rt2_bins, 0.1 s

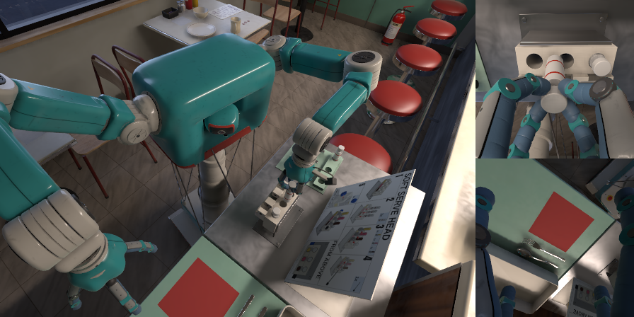R 359 -477 1199, 0 0 -100, 0 100 0, 126, tips 0 -73 123, 72 0 123, 0 72 123, -72 0 123. L 404 5 1067, 0 0 -100, 83 -56 0, 18, tips 0 14 122, 15 0 122, 0 -17 123, -17 0 123. Base. Camera 578 -403 1699, -44 43 -79, 66 75 4

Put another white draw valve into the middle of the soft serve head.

0 128 128 128 128 128 128 0 128 128 128 128 128 128 128 128 128 128 128 128 129 125 128 128 128 128 249 128 128 128 128 128 128 128 128 128 128 128 128 128 128 128
